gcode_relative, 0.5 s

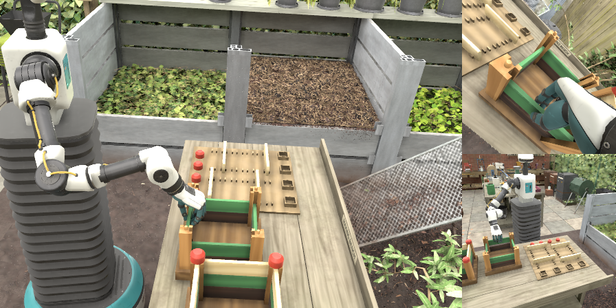R 477 -480 139, -8 3 -100, 100 1 -8, 8, tips 16 34 125, 22 57 127, 4 56 126, -13 51 122, -28 51 109. Base. Camera 394 -1536 1045, 16 83 -53, 99 -15 5

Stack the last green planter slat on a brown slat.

G91 G1 X-0.4 Y0.0 Z-14.0 A0.0 B0.0 C0.0 S0.0
M100 (thumb) 0.7 -12.0 4.0
M100 (index) 0.6 7.5 2.6
M100 (ring) -0.3 1.8 0.8
